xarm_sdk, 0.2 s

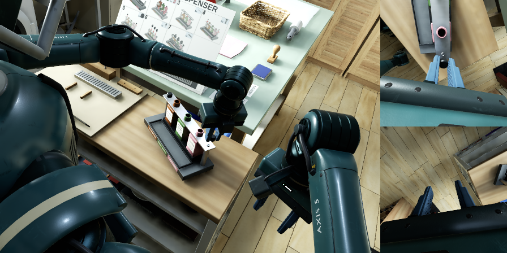R 359 -340 1075, 0 0 -100, 1 100 0, 46. L 509 -75 957, 8 14 -99, 89 -46 1, 17. Base. Camera 5 -396 1536, 57 46 -69, 73 -66 16
right.set_servo_cartesian([358.7, -339.9, 1075.3, 179.9, -0.1, 179.5])
right.set_gripper_position(354)
left.set_servo_cartesian([509.5, -75.1, 957.0, 179.6, -9.0, 62.4])
left.set_gripper_position(131)
base.move(0.0, 0.0, 0.0)

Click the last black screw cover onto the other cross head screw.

right.set_servo_cartesian([358.5, -339.8, 1075.5, 179.9, -0.1, 179.5])
left.set_servo_cartesian([509.7, -73.7, 951.0, 179.6, -9.1, 62.4])
left.set_gripper_position(0)
